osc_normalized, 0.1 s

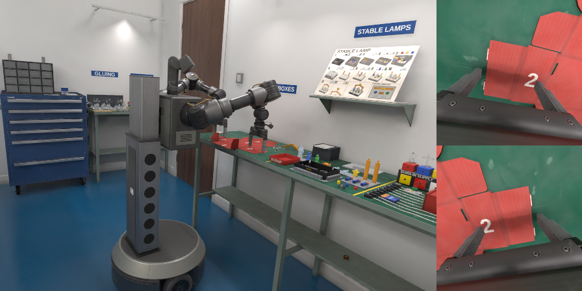R 546 -189 29, 0 5 -100, 0 -100 -5, 110. L 546 201 29, 0 -5 -100, 0 -100 5, 110. Base. Camera -667 -1408 418, 58 78 -23, 81 -58 7

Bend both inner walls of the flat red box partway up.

[-0.003, 0.005, -0.032, 0.000, 0.000, 0.000, -0.99, 0.001, -0.006, -0.031, 0.000, 0.000, 0.000, -1.00, 0.000, 0.000, 0.000]
